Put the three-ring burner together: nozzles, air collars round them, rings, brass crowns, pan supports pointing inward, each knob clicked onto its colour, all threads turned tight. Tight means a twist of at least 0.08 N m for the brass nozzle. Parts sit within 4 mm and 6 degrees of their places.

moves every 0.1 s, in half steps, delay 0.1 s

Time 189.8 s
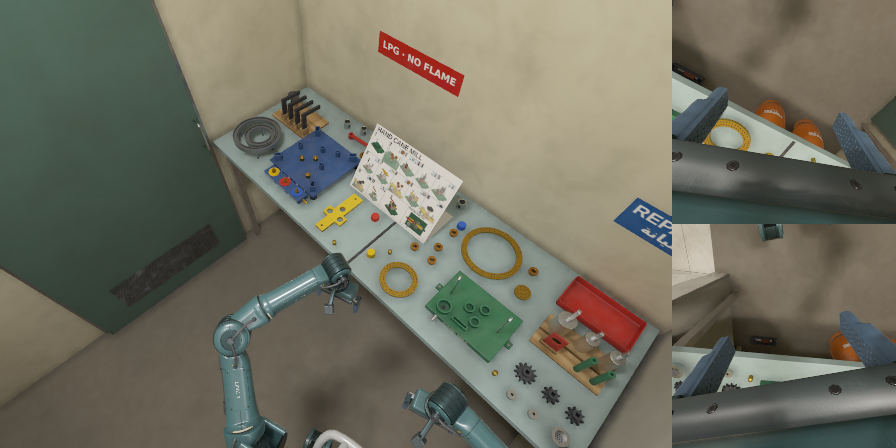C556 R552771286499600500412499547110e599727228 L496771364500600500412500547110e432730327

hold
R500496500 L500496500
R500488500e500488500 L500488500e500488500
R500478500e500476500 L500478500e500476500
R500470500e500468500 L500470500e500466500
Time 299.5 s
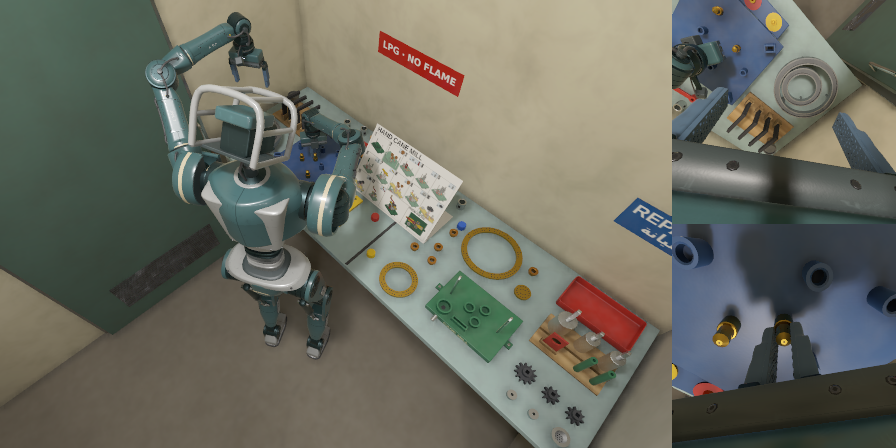C556 R471814554500600499600500494015e509736494 L419720558500600500404500529110e363679510

R498500499500616500500
R498500499500616500500
R498500499500616500500
R498500499500614500500
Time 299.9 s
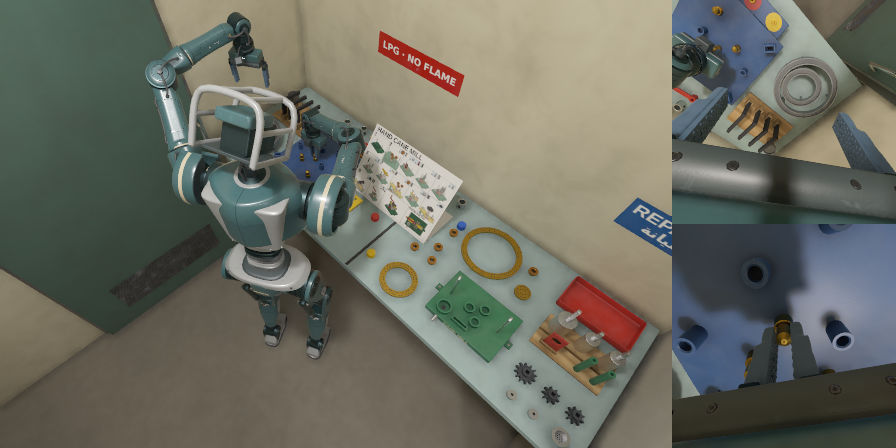C556 R471814554500600500558500419015e509734494 L419720559500600500404500529110e363679510

R497500500500616500500
R497500500500616500500
R497500500500608500500
R497500500500566500500
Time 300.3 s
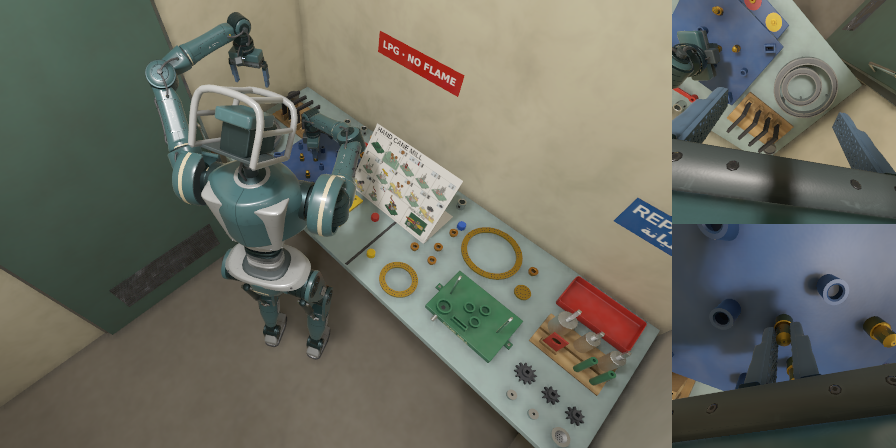C556 R471814554500600499475499403015e508734494 L419720558500600500404500529110e363679510

hold
hold
R497500500500500500500
hold
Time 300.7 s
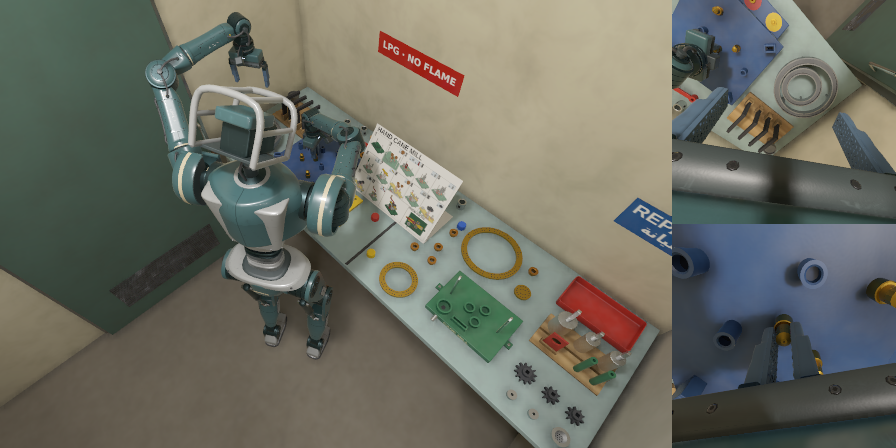C556 R471814554500600499456499410015e508734494 L419720558500600500404500529110e363679510

hold
R497500500500450500510
R497500500500400500506
R500500500500384500500
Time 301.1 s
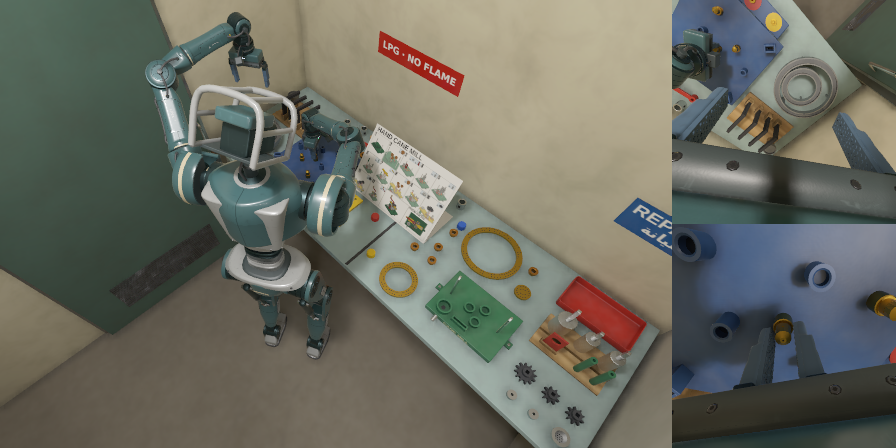C556 R470814554500600499492499400023e508734494 L418720558500600500404500529110e363679510

R503500500500384500500
R503500500500386500500
R500500500500386500500
R500500500500384500500
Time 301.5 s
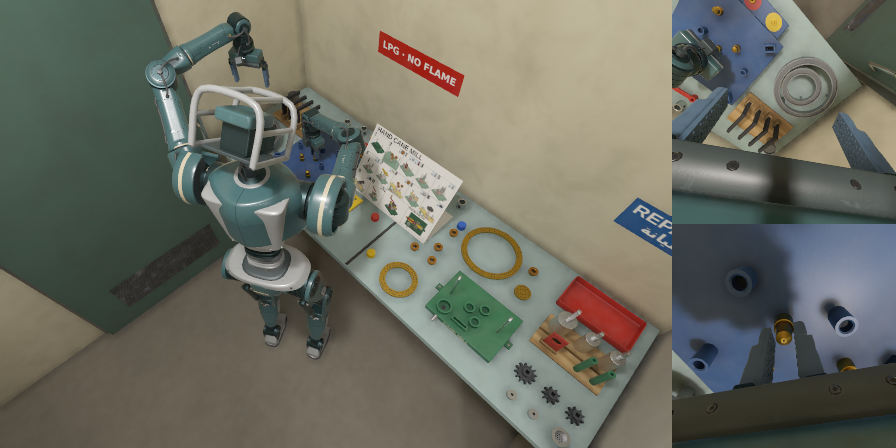C556 R470814554500600500572500431021e509735494 L419720558500600500404500529110e363679510

R502500501500386500500
R502500501500386500500
R500500500500384500500
R500500500500384500500
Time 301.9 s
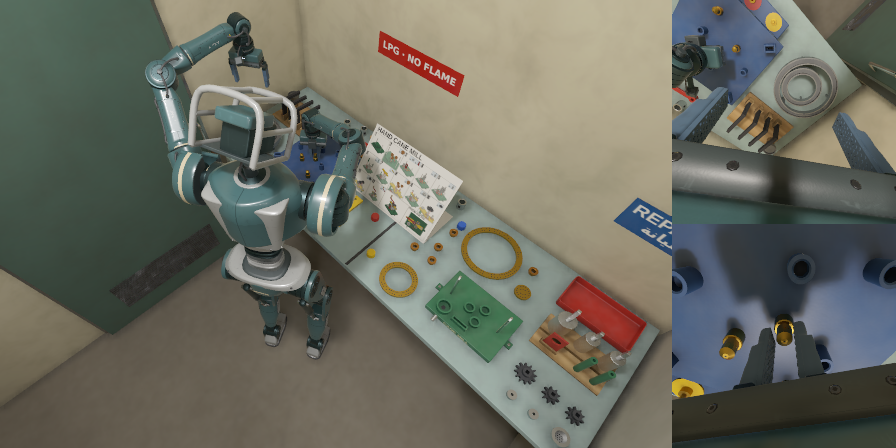C556 R471814554500600500599500512021e509736494 L419720558500600500404500529110e363679510

R500500500498386499500
R500500500498386499500
R500500500499384502500
R500500500499384502500
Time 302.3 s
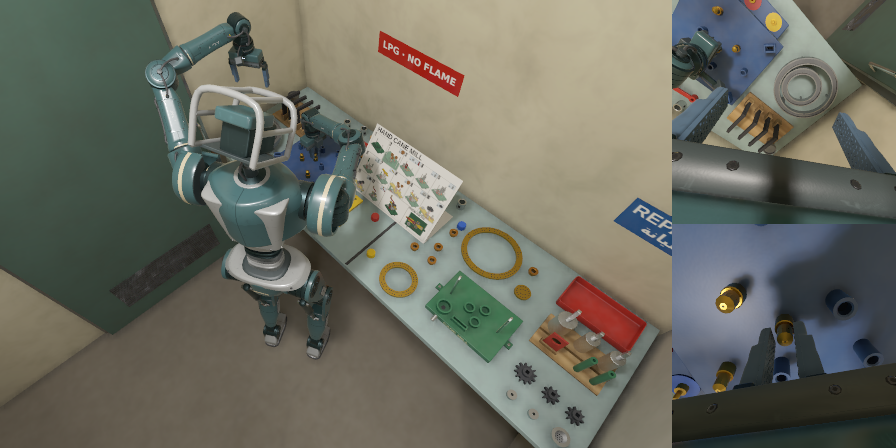C556 R470814554500600500554500584021e509736494 L418720558500600500404500529110e363679510

R500500500500386500500
R500500500500386500500
R500500500500386500500
R500500500500386500500
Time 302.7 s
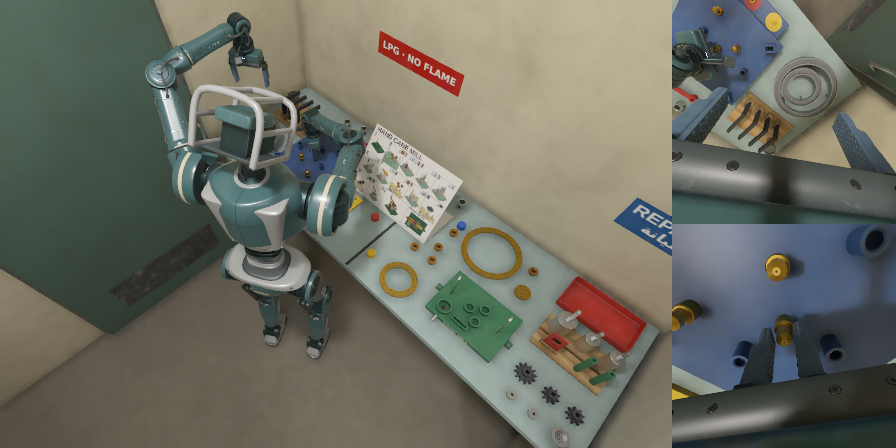C556 R470814554500600500469500595021e510737494 L418720558500600500404500529110e363679510

R500500500500386500500
R500500500498384499500
R500500500498384499500
R500500500499384502500
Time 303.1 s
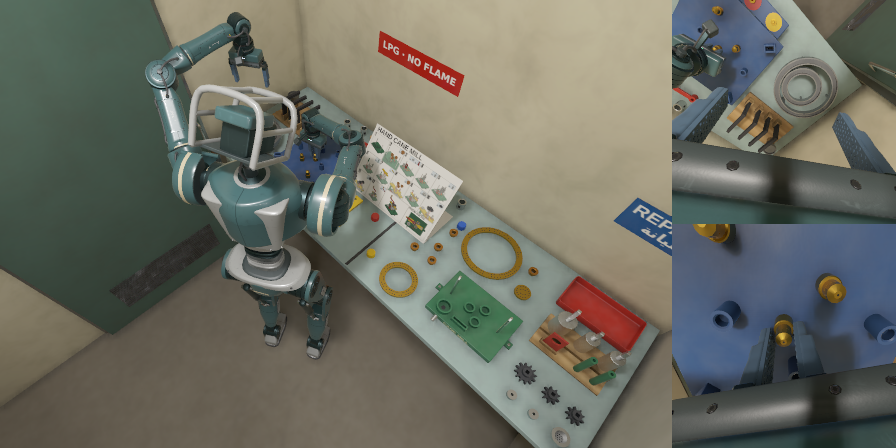C556 R470814554501600500407501536021e509737494 L418720558500600500404500529110e363679510

R500500500499392502500
R500500500500434500500
R500500500500478500500
hold
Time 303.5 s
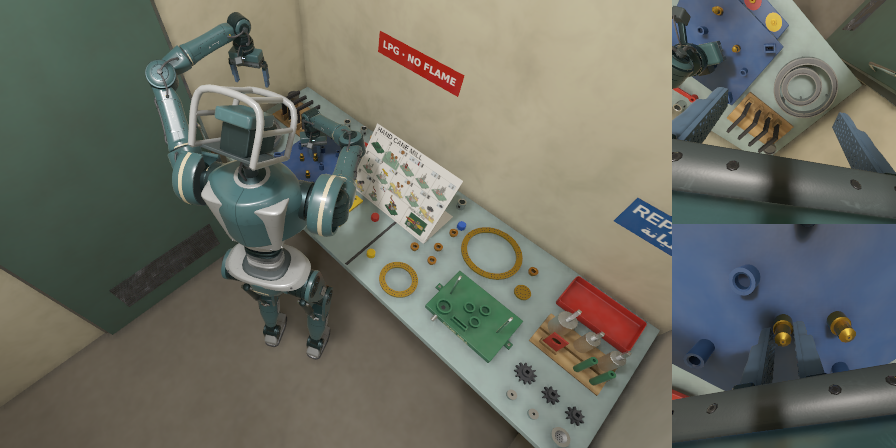C556 R470814554500600499401500485021e509738494 L418720558500600500404500529110e363679510

hold
R500500500500550500489
R499500502500598500500
R499500502501614498500
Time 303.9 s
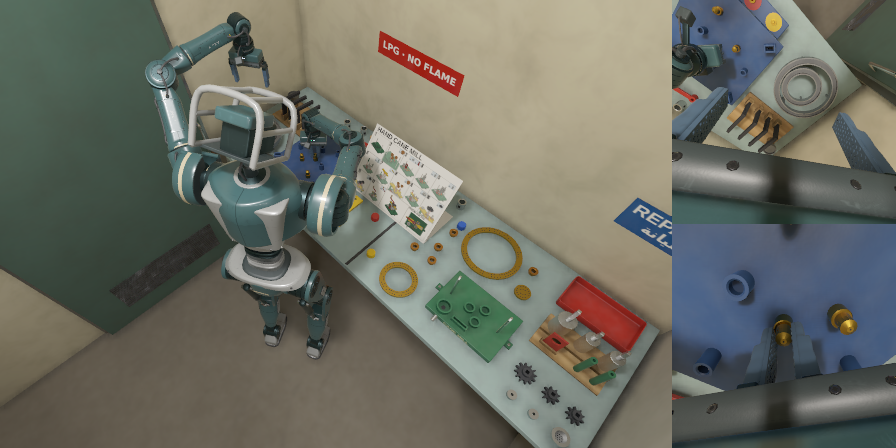C556 R471814554500600499402500522015e509738494 L419720558500600500404500529110e363679510

R499500502501616498500e496492502
R499500502500614500500
R499500502502616501500
R499500502503616500500
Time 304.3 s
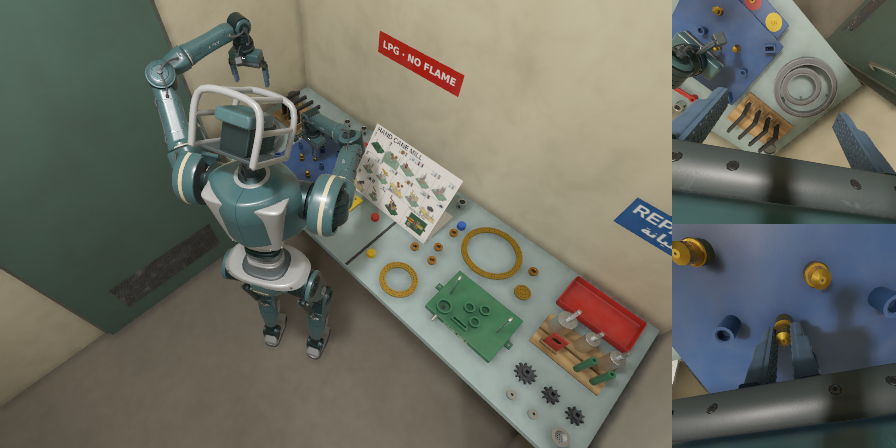C556 R471814554500600499455501589015e509737494 L419720558500600500404500529110e363679510

R500500500500614500500
R500500500500616500500
R500500500500616500500
R500500500501614498500
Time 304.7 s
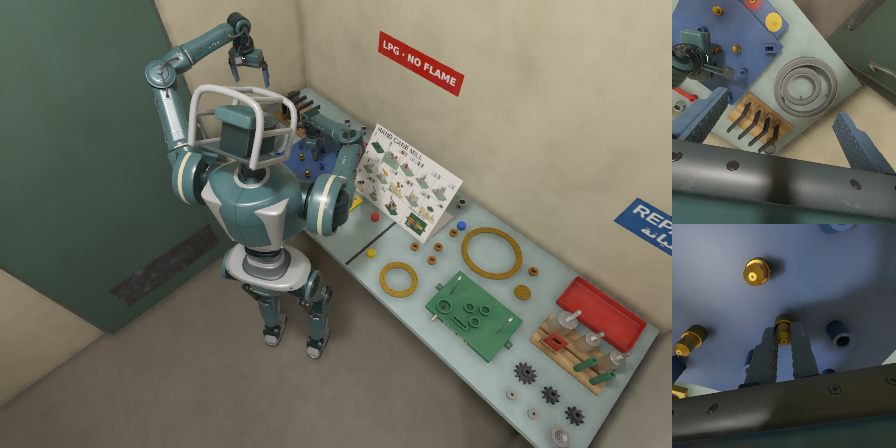C556 R471814554500600499540501591015e509737494 L419720558500600500404500529110e363679510

R500500500501616498500
R500500500500616500500
R500500500500614500500
R500500500501614498500
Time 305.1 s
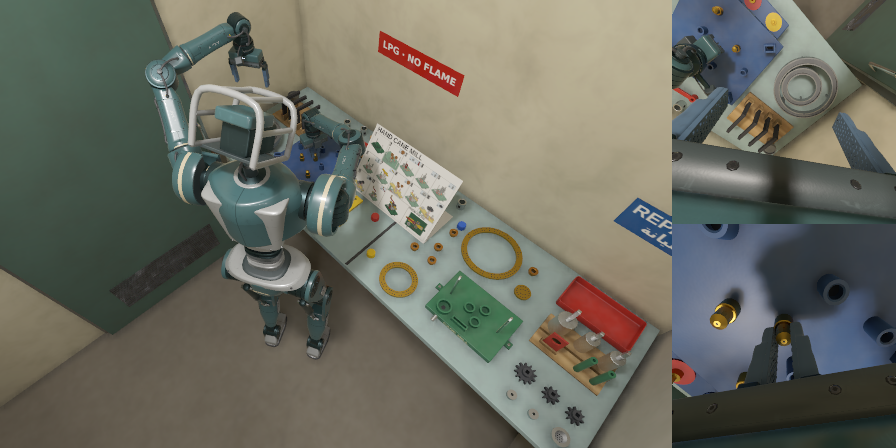C556 R471814554500600499596500527015e509736494 L418720558500600500404500529110e363679510

R500500500501616498500e500492500
R500500500501616498500
R498500499500616500500
R498500499500614500500
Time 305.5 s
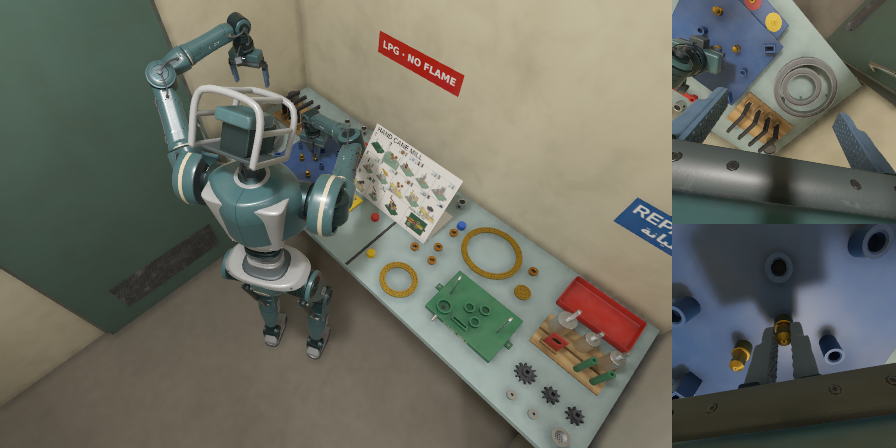C556 R471814554500600500582500442015e509735494 L418720559500600500404500529110e363679510

R498500499500616500500
R498500499500616500500
R498500499500616500500
R498502499500616500500
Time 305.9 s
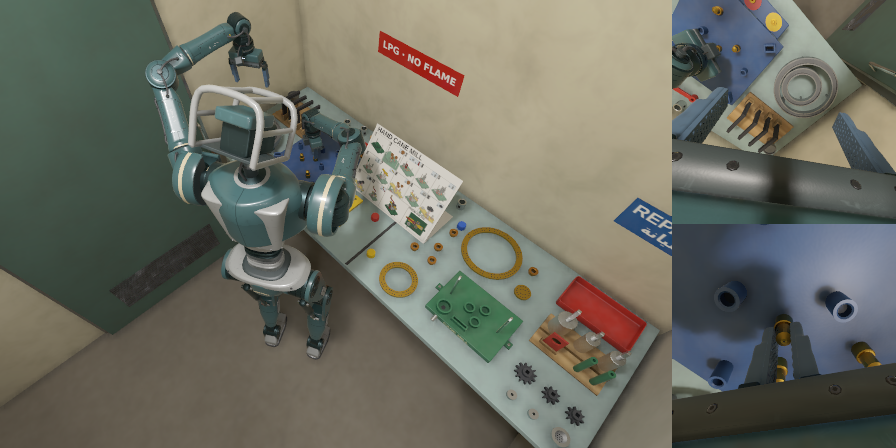C556 R471814554500600499507499400015e509735494 L419720559500600500404500529110e363679510

R497502500500608500500e494488501
R497500500500566500500
R498500499500522500500
hold
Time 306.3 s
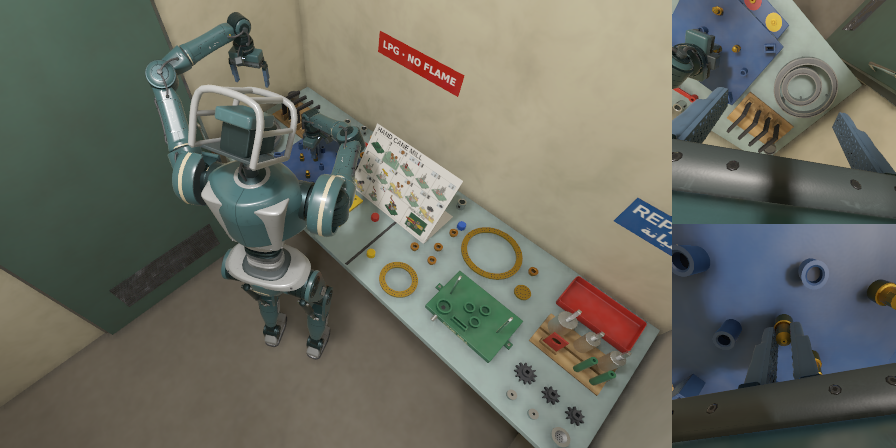C556 R471814554500600499456500410015e508733495 L419720558500600500404500529110e363679510

hold
R497500500500450500510
R497500500500400500506
R502500501500384500500
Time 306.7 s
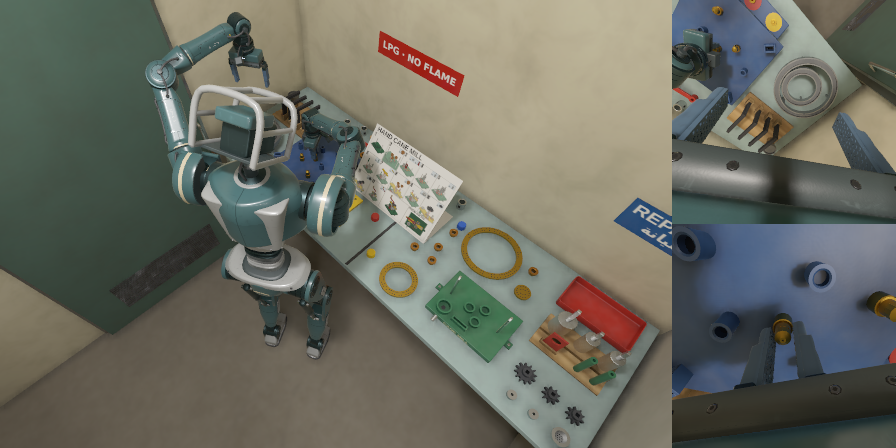C556 R470814554500600499492499400021e508734495 L418720558500600500404500529110e363679510

R504500501500386500500
R502500501500386500500
R500500500500384500500
R500500500500384500500
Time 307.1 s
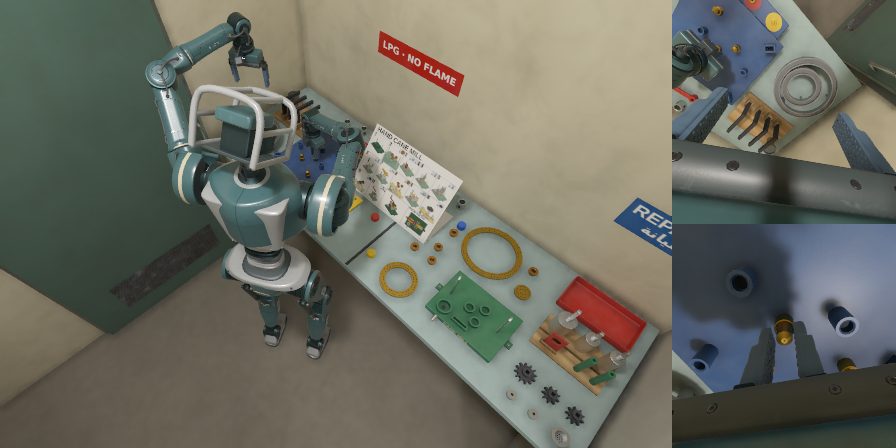C556 R471814554500600500572500431021e509735494 L418720558500600500404500529110e363679510

R500500500500386500500
R500500500500384500500
R500500500500384500500
R500500500500384500500
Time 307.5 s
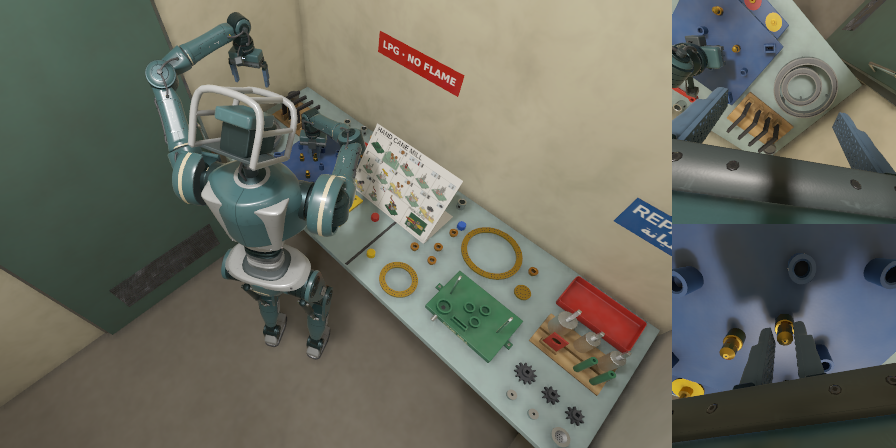C556 R470814554500600500599500512021e509736494 L418720558500600500404500529110e363679510

R500500500500386500500
R500500500500386500500
R500500500500384500500
R500500500498386499500
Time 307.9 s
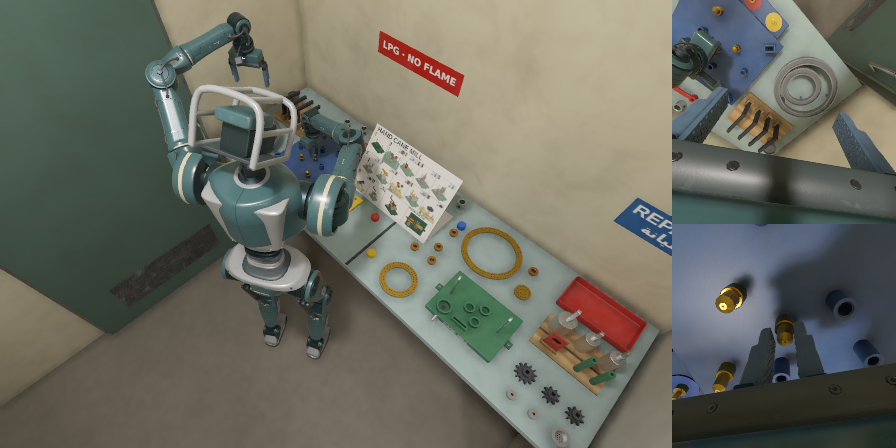C556 R470814554500600500554500584021e509736494 L418720558500600500404500529110e363679510

R500502500498386499500
R500502500499384502500
R500500500499384502500
R502498501500384500500
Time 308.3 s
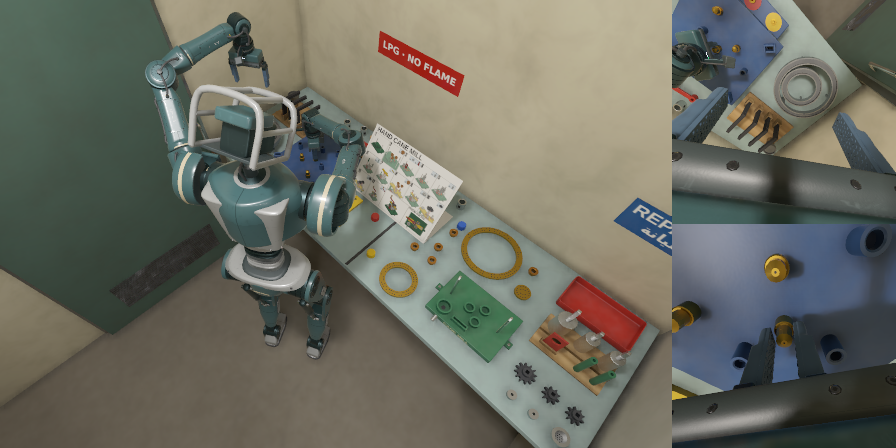C556 R470814554500600499469500595021e509737494 L419720558500600500404500529110e363679510

R500500500500384500500
R500500500500384500500
R500500500500386500500
R500500500500386500500
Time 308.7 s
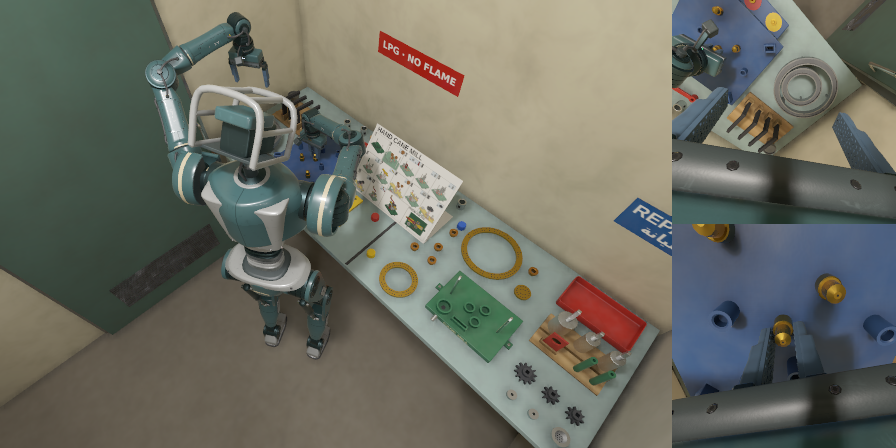C556 R470814554500600500407500537021e510737494 L418720558500600500404500529110e363679510

R500500500498392499500
R500500500498434499500
R500500500500478500500
hold
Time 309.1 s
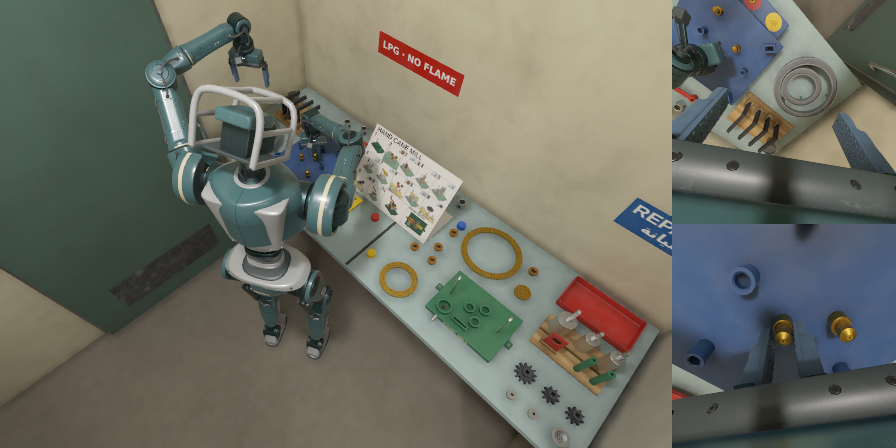C556 R470814554500600499401500486021e509738494 L418720559500600500404500529110e363679510

hold
R500500500500550500488
R500500500500598500500
R500500500500612500500
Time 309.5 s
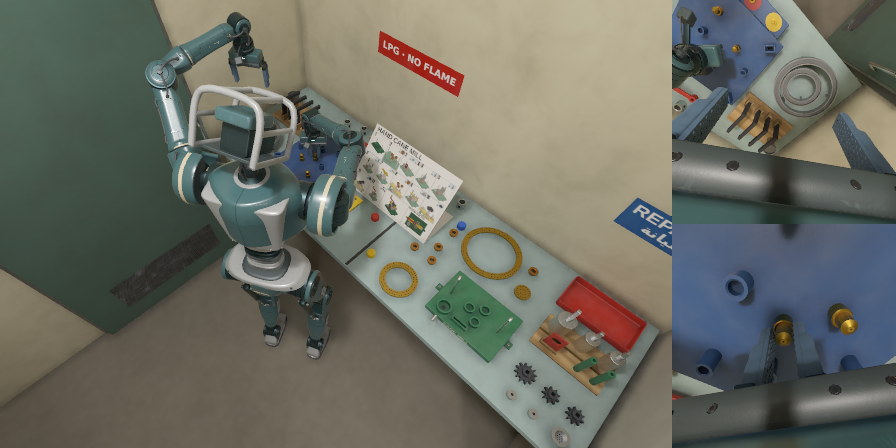C556 R471814554500600499403500522016e509738494 L419720558500600500404500529110e363679510

R499500502500614500500
R499500502500616500500e497492500
R499500502503616500500
R499500502501614498504
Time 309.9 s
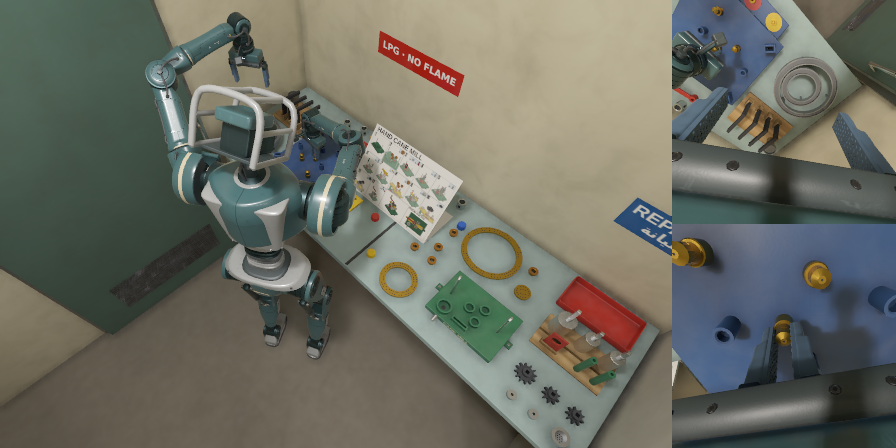C556 R471814554500600499455501589015e509737494 L419720558500600500404500529110e363679510

R499500502500616500500
R499500502502616501500
R499500502503614500500
R499500502501614498500
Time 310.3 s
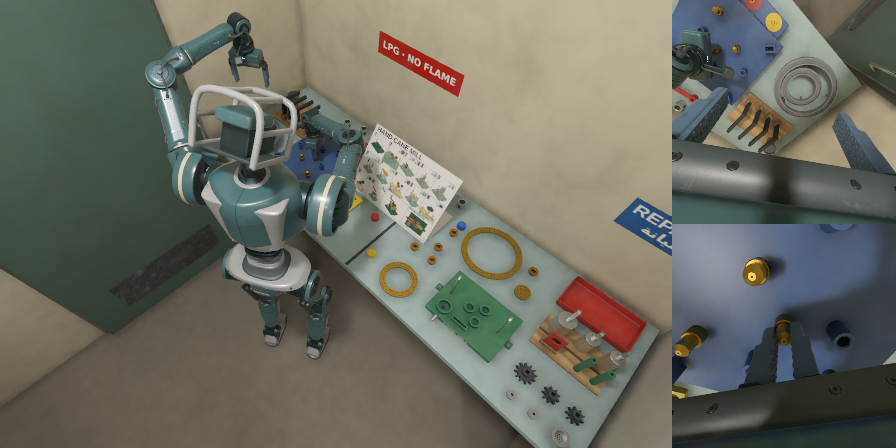C556 R471814554500600499541501591015e509736494 L419720558500600500404500529110e363679510

R499500502500616500500
R500500500501614498500
R500500500501616498500
R500500500500616500500
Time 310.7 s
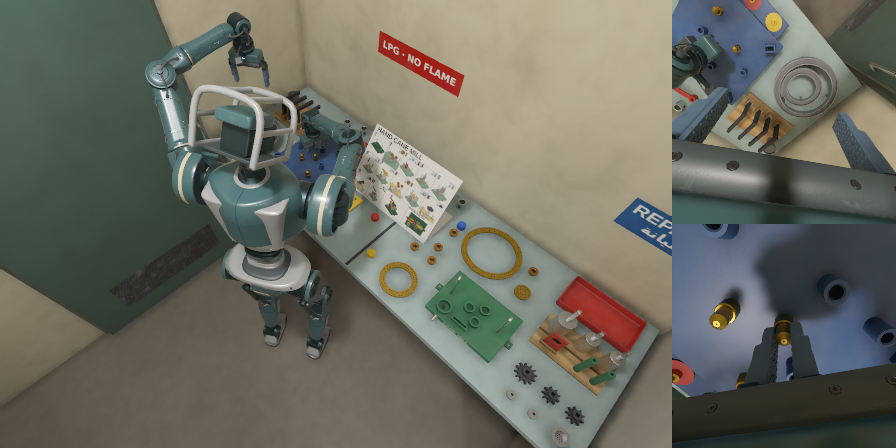C556 R471814554500600499596500527015e509736494 L418720559500600500404500529110e363679510

R500500500500616500500
R500500500501616498500
R500500500501614498500
R500500500501616498500
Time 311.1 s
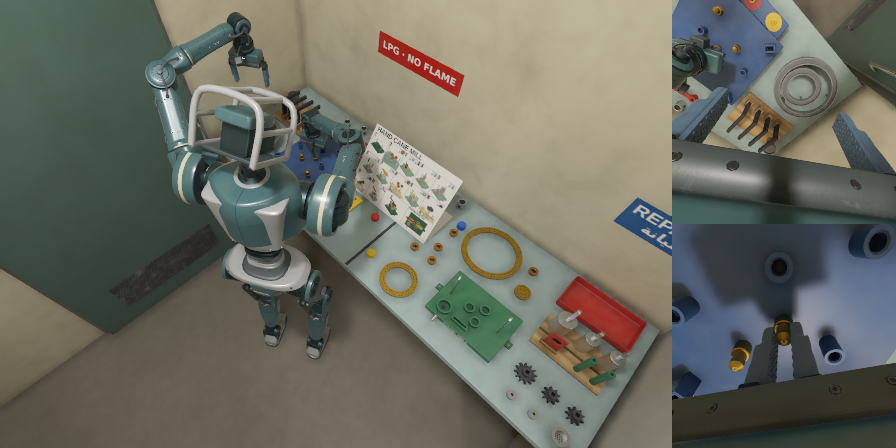C556 R471814554500600499582500443015e509736494 L419720559500600500404500529110e363679510

R500500500500618500500e495488504
R500500500500616500500
R500500500501614498500
R500500500501616498500
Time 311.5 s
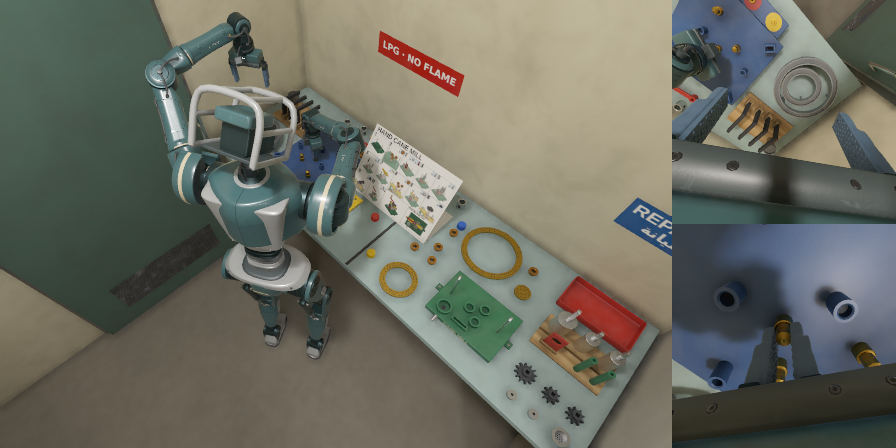C556 R471814554500600500507500400015e508734494 L418720558500600500404500529110e363679510

R498500499500608500500
R500500500500568500500
R500500500500524500500
hold
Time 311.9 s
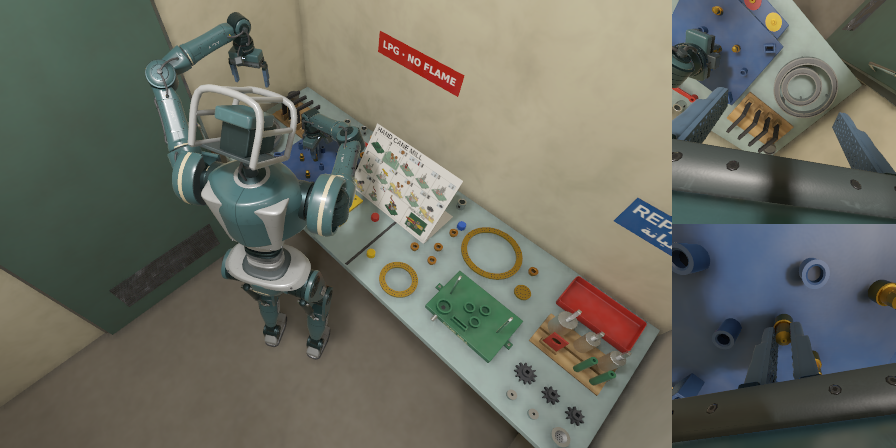C556 R471814554500600500457500410015e508734495 L418720559500600500404500529110e363679510

hold
R500500500500500500538
hold
hold
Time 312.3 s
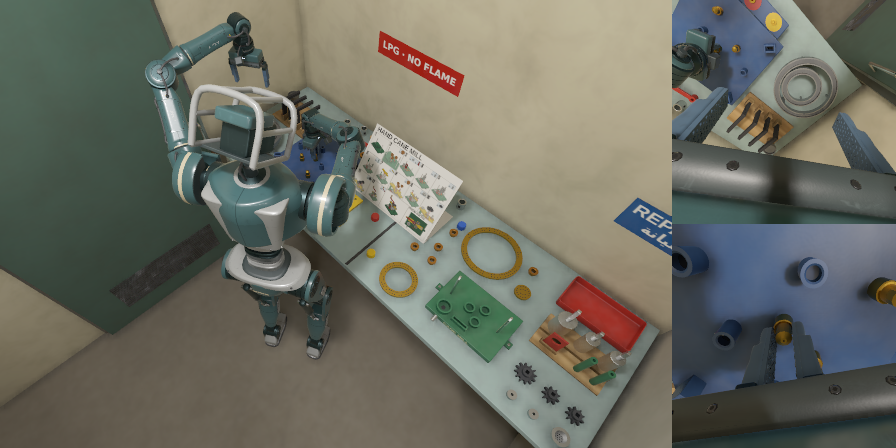C556 R471814554500600500457500410027e508734495 L418720558500600500404500529110e363679510

hold
hold
hold
R500494500
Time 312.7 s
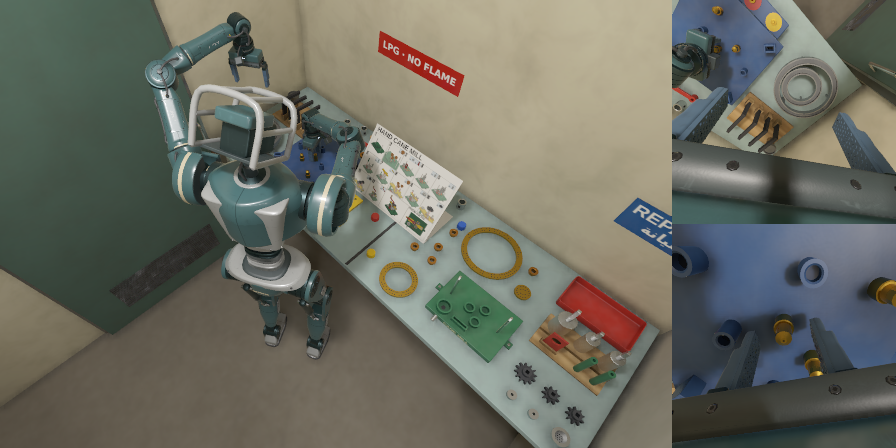C556 R471814554500600500457500410053e508734495 L418720558500600500404500529110e363679510

R501462498
R510428497500502503500
R534410488502504504500
R560410478504506508500
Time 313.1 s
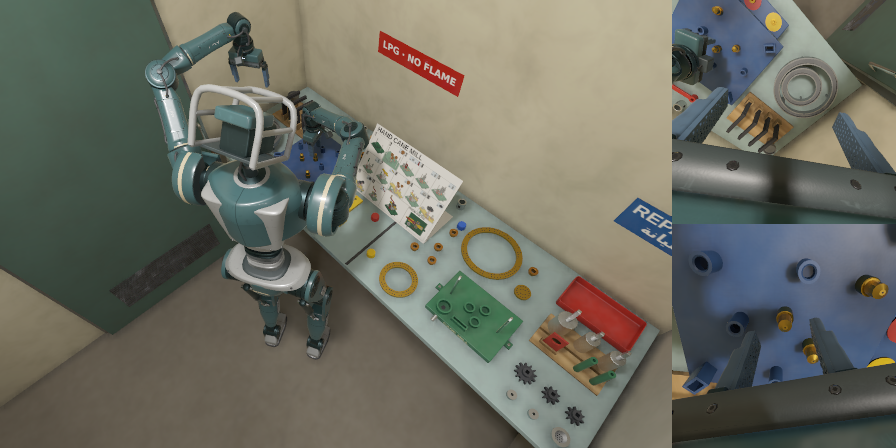C556 R474801553499600501455500411053e515725493 L418720559500600500404500529110e363679510

R582418472506508512500
R593430467506510512500
R595434467506512512500
R595436467506510515500
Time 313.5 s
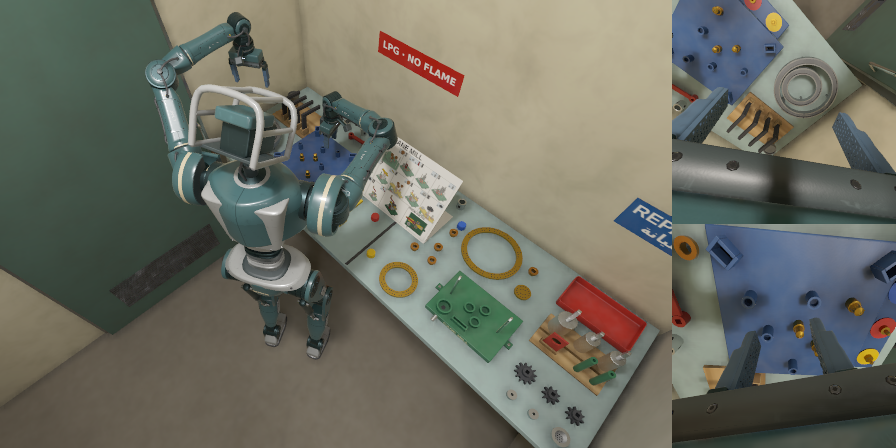C556 R493784546490599506448500414053e539715481 L419720558500600500404500529110e363679510

R597436468508510513500
R597436468506510512500
R595436467506510512500
R598434467507512510500
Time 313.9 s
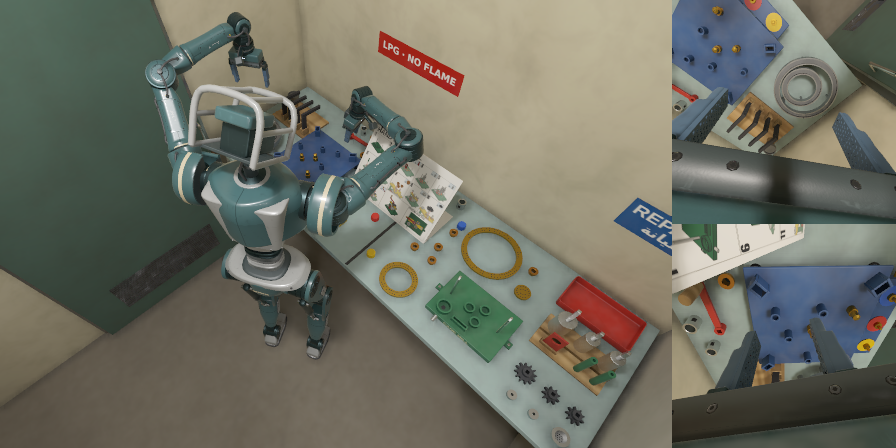C556 R515770539481597513442500419053e556712463 L418720559500600499404500529110e363679510

R591438469507510510500
R585444471507508510500
R571452476507508508500
R553464483505506506500
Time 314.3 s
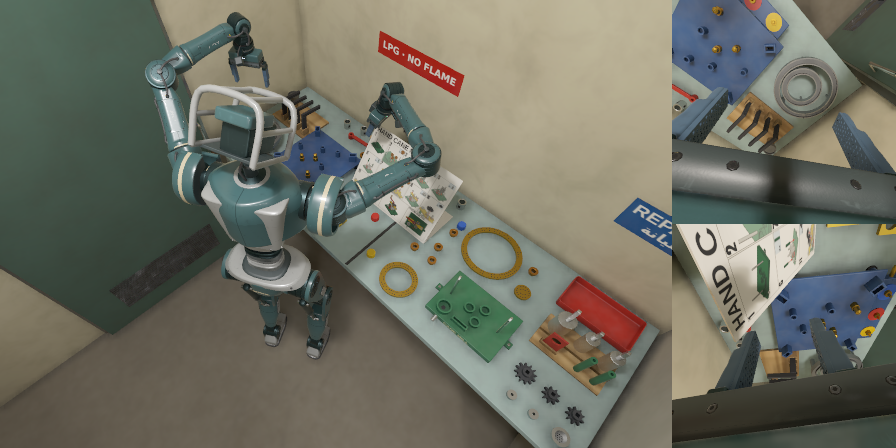C556 R534757533475595521436500423053e564711448 L419720558500600500404500529110e363679510

R529480492
R508496499500502500500
hold
hold
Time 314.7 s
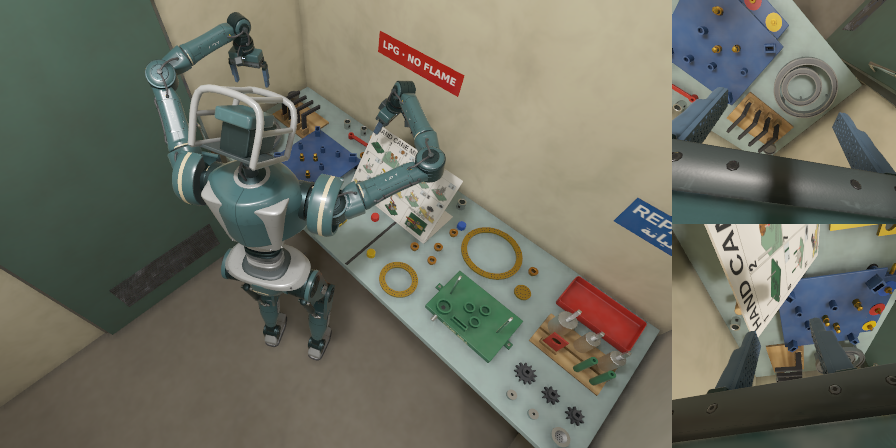C556 R538754532474594522435500424053e565711446 L418720559500600500404500529110e363679510

R500500500
B497495500
B492487500
R502500497 B487480500
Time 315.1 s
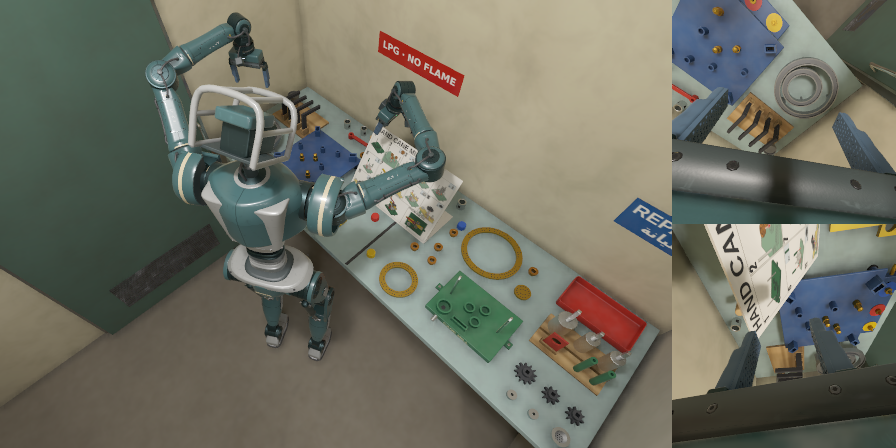C556 R539754530474594522435500424053e567711444 L420721557500600499404500529110e365679508

B484474499
B483471499
B483472499
B485476500
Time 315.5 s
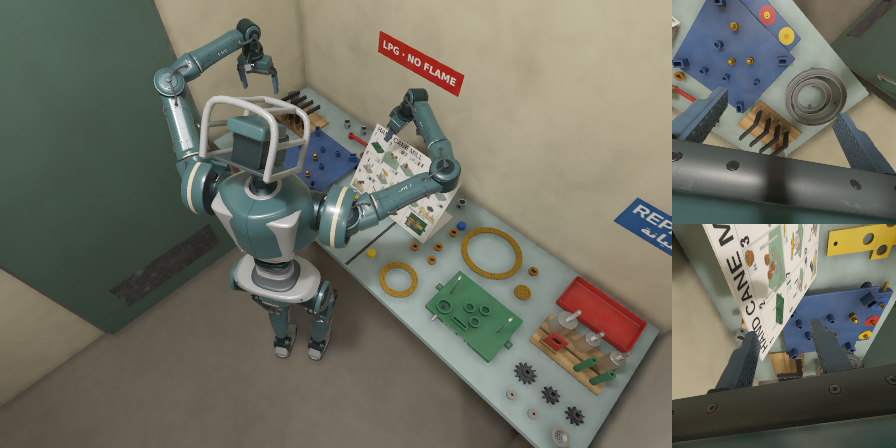C556 R549754519474594522435500424053e576711433 L430720546500600500404500529110e374679498

B489482500
B494490500
hold
hold
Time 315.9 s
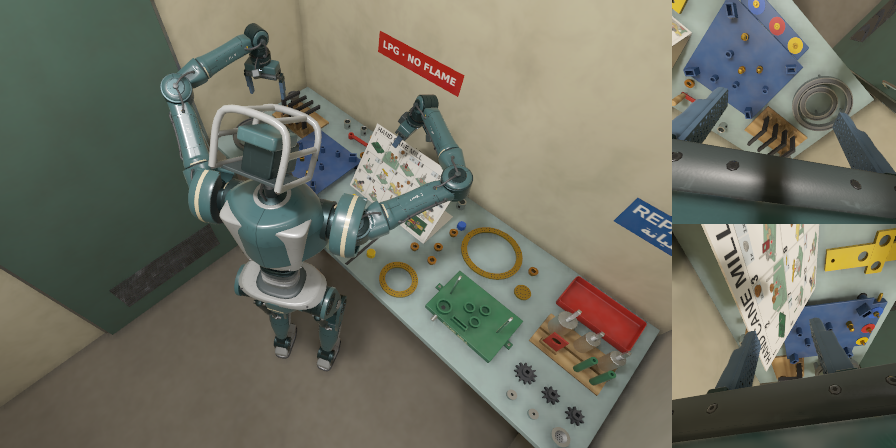C556 R554754514474594522435500424053e580711428 L435720541500600500404500529110e378679493

hold
hold
hold
hold
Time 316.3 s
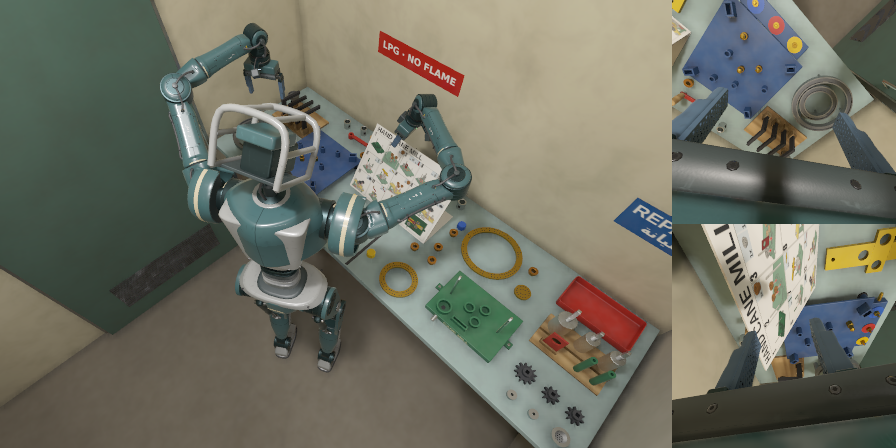C556 R553754514474594522435500424053e580711428 L434720541500600500404500529110e378679493

hold
R536504502500510500500
R574508506500522500500
R602514505500530500500
